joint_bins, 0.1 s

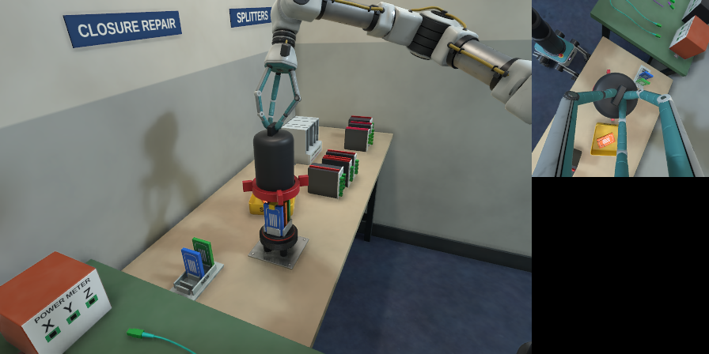R joints 118 45 -96 80 126 -89 39, 639 -202 405, 0 44 -90, 100 -1 -1, 9, tips 0 -13 198, 6 8 197, -6 8 197. Torso joints 352. Base. Camera 298 510 669, 41 -79 -46, -90 -43 -6

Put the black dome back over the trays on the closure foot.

124 130 127 132 126 133 128 47 128 128 128 128 128 128 128 128 128 128 128 128 128
